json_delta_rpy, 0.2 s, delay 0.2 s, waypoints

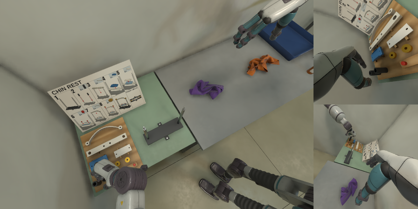R 514 -307 435, 0 0 -100, 59 81 0, 119, tips 21 -14 152, 30 130 154, 6 130 155. L 665 492 110, 1 64 -77, -100 2 0, 26, tips 22 -26 153, 22 -90 154, 9 -55 93. Base. Camera 501 276 837, 28 -29 -91, -75 -66 -2

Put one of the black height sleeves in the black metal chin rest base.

{"right": {"position": {"x": 0.2, "y": 0.8, "z": 0.7}, "rotation": {"roll": -0.1, "pitch": 0.2, "yaw": -0.1}, "thumb": {"thumb_x": -0.1, "thumb_y": 0.1, "thumb_z": 0.0}, "index": {"index_x": 0.1, "index_y": -0.1, "index_z": 0.0}, "middle": {"middle_x": -0.1, "middle_y": -0.1, "middle_z": 0.0}}, "left": {"position": {"x": 5.1, "y": -2.9, "z": -39.3}, "rotation": {"roll": -0.8, "pitch": 0.1, "yaw": -0.1}, "grip": 0.18, "thumb": {"thumb_x": -0.4, "thumb_y": -2.6, "thumb_z": 0.0}, "index": {"index_x": 0.1, "index_y": 2.6, "index_z": 0.0}, "middle": {"middle_x": 0.0, "middle_y": 0.0, "middle_z": -0.7}}, "base": {"forward": 0.0, "left": -0.1, "turn_left": 0.0}}
